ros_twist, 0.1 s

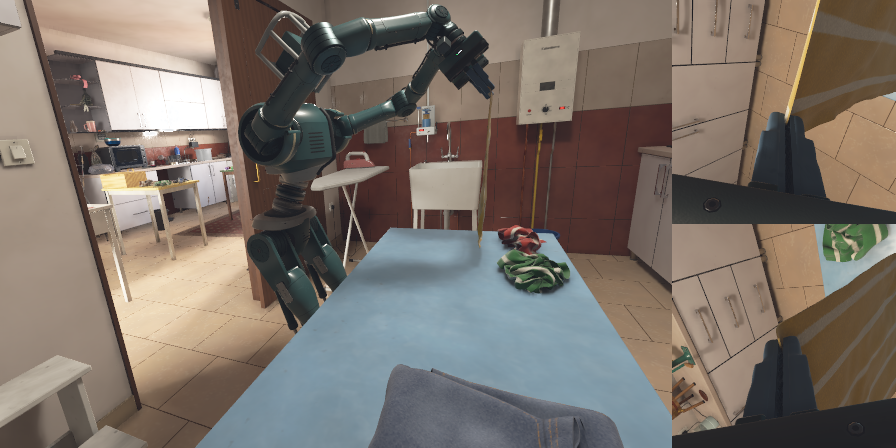R 634 -109 1259, 61 0 -79, -79 -1 -61, 2. L 635 149 1262, 62 1 -79, -79 0 -62, 2. Base. Camera 638 -1060 1172, -41 88 -25, 91 40 -8

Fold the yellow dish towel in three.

right_twist: {linear: {x: 0.000, y: 0.000, z: 0.000}, angular: {x: 0.00, y: 0.00, z: 0.00}}
right_gripper: {position: 0.000}
left_twist: {linear: {x: 0.000, y: 0.000, z: 0.000}, angular: {x: 0.00, y: 0.00, z: 0.00}}
left_gripper: {position: 0.000}
cmd_vel: {linear: {x: 0.000, y: 0.000}, angular: {z: 0.00}}
